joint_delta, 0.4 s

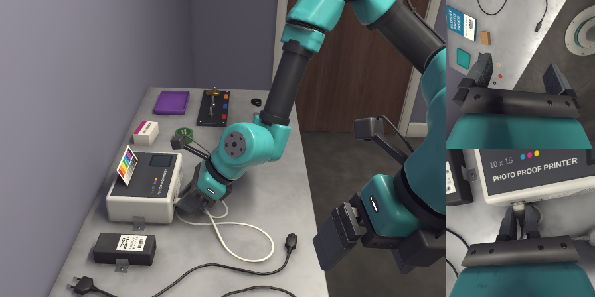R joints 21 34 119 -135 30 -45, 646 -434 38, 54 -33 -77, -53 -85 0, 18. L joints -28 30 92 -5 49 101, 623 16 278, 18 -35 -92, -93 25 -28, 94. Camera 933 255 638, -40 -74 -53, -88 47 1

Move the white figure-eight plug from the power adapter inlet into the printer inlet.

R501506486504497493482 L500500500500500500500
